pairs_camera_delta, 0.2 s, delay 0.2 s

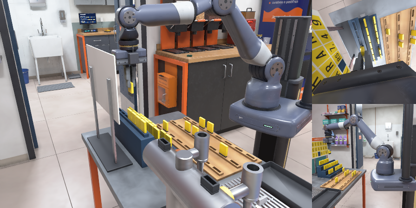R -91 -73 867, 1 94 35, 87 -18 45, 7. Base. Camera 1281, -1 -94 -35

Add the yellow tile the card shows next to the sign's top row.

position x=-20 y=+53 z=+21 rotation rx=+0.0 ry=-0.1 rz=+0.1 grip=-7 | base forward=+0 left=+0 turn_left=+0.0
